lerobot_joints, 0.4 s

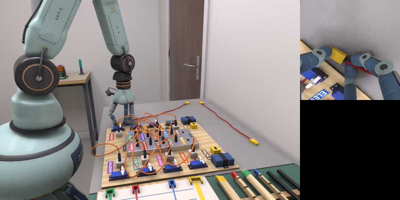R joints -24 16 143 -10 17 17, 238 121 16, -4 -1 -100, 96 29 -4, 23, tips 0 -39 148, 10 5 148, -7 4 148. Torso joints 270. Base. Camera 227 -670 367, 15 94 -31, 99 -17 -4
{"j1.pos": -24.4, "j2.pos": 15.8, "j3.pos": 142.9, "j4.pos": -10.4, "j5.pos": 16.6, "j6.pos": 17.3, "grip.pos": 16, "thumb_x.pos": 0.0, "thumb_y.pos": -39.4, "thumb_z.pos": 147.5, "index_x.pos": 9.8, "index_y.pos": 4.7, "index_z.pos": 147.8, "middle_x.pos": -6.6, "middle_y.pos": 4.2, "middle_z.pos": 147.9, "t1.pos": 270.0, "forward.pos": 0.0, "left.pos": 0.0, "turn_left.pos": 0.0}

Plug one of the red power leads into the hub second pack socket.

{"j1.pos": -24.4, "j2.pos": 16.2, "j3.pos": 143.1, "j4.pos": -10.9, "j5.pos": 15.7, "j6.pos": 17.7, "grip.pos": 16, "thumb_x.pos": 0.0, "thumb_y.pos": -35.3, "thumb_z.pos": 145.0, "index_x.pos": 5.8, "index_y.pos": 4.6, "index_z.pos": 144.9, "middle_x.pos": -14.3, "middle_y.pos": 7.6, "middle_z.pos": 145.9, "t1.pos": 269.8, "forward.pos": -0.1, "left.pos": 0.1, "turn_left.pos": 0.0}
